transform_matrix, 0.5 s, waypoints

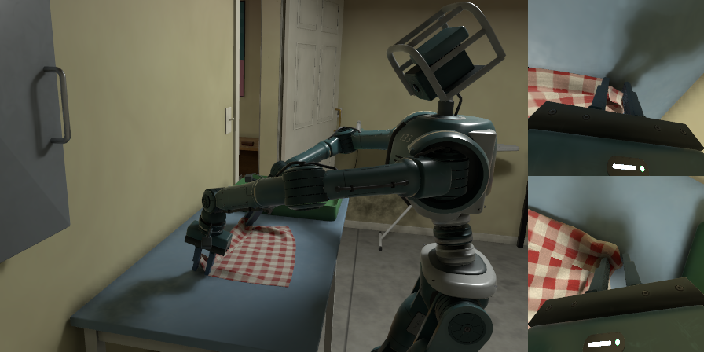R 597 -193 26, 53 6 -85, 48 -84 24, 25. L 622 188 21, 25 -10 -96, 97 1 25, 25. Base. Camera 211 1228 561, 22 -94 -25, -97 -23 2
right matrix: 0.696 0.484 0.530 0.597 0.538 -0.841 0.062 -0.193 0.476 0.242 -0.846 0.026; gripper: 0.025
left matrix: 0.016 0.968 0.249 0.622 0.995 0.010 -0.102 0.188 -0.101 0.250 -0.963 0.021; gripper: 0.025
base: 0.000 0.000 0.000

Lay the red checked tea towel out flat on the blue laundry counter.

right matrix: 0.735 0.471 0.487 0.618 0.522 -0.852 0.037 -0.191 0.433 0.227 -0.872 0.032; gripper: 0.029
left matrix: 0.015 0.946 0.323 0.641 0.995 0.018 -0.098 0.188 -0.098 0.322 -0.941 0.027; gripper: 0.029
